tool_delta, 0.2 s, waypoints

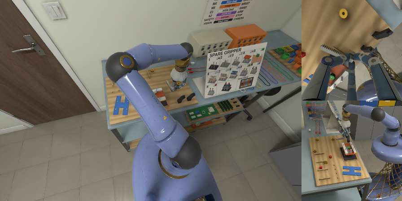R 155 603 491, 1 100 0, 38 0 -93, 11, tips 0 -13 146, 11 7 147, -13 7 147. Base. Head -15 57. Camera 728, 0 84 54, 100 0 0

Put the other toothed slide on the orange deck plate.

R482498480499501466489t500511495i485490491m515492491 B500500500
